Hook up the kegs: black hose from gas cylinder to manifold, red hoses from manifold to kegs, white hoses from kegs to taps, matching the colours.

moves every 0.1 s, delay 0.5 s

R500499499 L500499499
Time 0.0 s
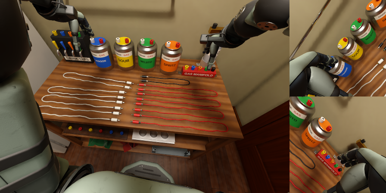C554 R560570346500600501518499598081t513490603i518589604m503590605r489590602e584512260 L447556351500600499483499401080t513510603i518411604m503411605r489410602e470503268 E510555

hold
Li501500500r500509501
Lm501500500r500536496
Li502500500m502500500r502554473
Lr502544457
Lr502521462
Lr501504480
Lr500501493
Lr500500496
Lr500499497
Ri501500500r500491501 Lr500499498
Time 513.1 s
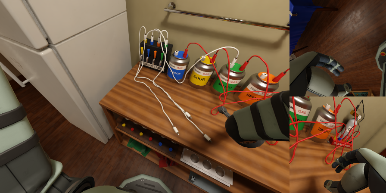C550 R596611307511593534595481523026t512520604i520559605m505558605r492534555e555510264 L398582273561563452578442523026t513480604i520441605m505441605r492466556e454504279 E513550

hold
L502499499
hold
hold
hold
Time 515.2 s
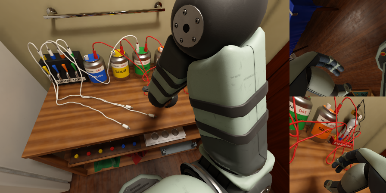C550 R523611351486593533558481579026t512520604i520559605m505558605r492534555e519510290 L395581197578563503544442568026t513480604i520441605m505441605r492466556e433504236 E473550

R487499485492494494500
R482500483491493492500
R477500482490491490500e501497493
R476501481489490490500e504498498
R479507484489490491500e498502502
R484515487489490491500
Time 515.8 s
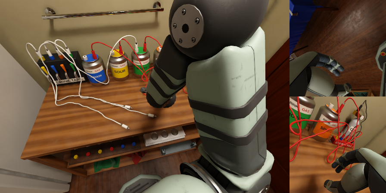C550 R521611349487595529555482582026t512520604i520559605m505558605r492534555e519509288 L395581196578563503544442569026t513480604i520441605m505441605r492466556e433504235 E473550

R490524492490491491500
R494528496492492492500
R497526499493494494500
R499519499495496496500
R501510499497497498500
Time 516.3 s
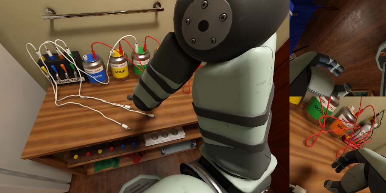C550 R511613340500599510539490592026t512520604i520559605m505558605r492534555e518508285 L395581196578563503544442569026t513480604i520441605m505441605r492466556e433504235 E473550

hold
hold
hold
R502511502501502503500
R503523503502503506500
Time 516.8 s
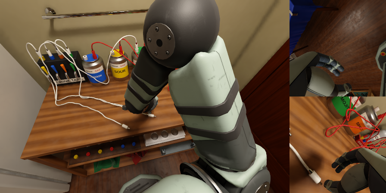C550 R507624337512599497527499596026t512520604i520559605m505558605r492534555e511515292 L395581196578563503544442569026t513480604i520441605m505441605r492466556e433504235 E473550

R503530503502503506500
R502529502502502505500
R502523501501501503500
R501515500
R501507499
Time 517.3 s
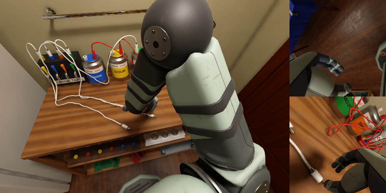C550 R507626337513599496525500597026t512520604i520559605m505558605r492534555e510516294 L395581196578563503544442569026t513480604i520441605m505441605r492466556e433504235 E473550

hold
R501502499
hold
Ri500500501
R501503499e502503505
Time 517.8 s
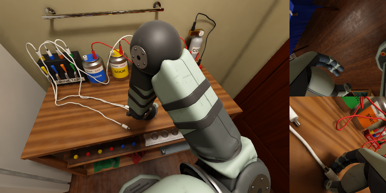C550 R508641338505600498528500596026t512520604i520559605m505558605r492534555e505526302 L395581196578563503544442569026t513480604i520441605m505441605r492466556e433504235 E473550

Rt500501500e504504507
Rt500505500i500497500m500496500
Ri500495500
Rm500496500
Rt501505500i500494500m500496501
Rt500505500i500494500m500496501
Rt500505500i500493500m500495500
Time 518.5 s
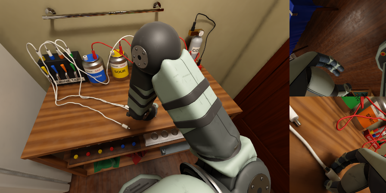C550 R508640339505600499529499596026t512520604i520558605m505558605r492534555e506527304 L395581196578563503544442569026t513480604i520441605m505441605r492466556e433504236 E473550

Rt500500499i500492499m500499499
Ri500491499
Ri500490499
hold
Ri499494498
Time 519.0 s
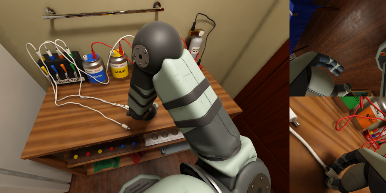C550 R508640339505600500529499596016t513526605i520555606m505553606r492534555e506527304 L395581196578563503544442569026t513480604i520441605m505441605r492466556e433504236 E473550

Rt501508498i498493497m500497499r500500499
Rt502516496i497490496m500493498r500500497
Rt502520493i497488495m499491496
R501500497t502518494
R501495497t502518494i498486495m499491496r500500498
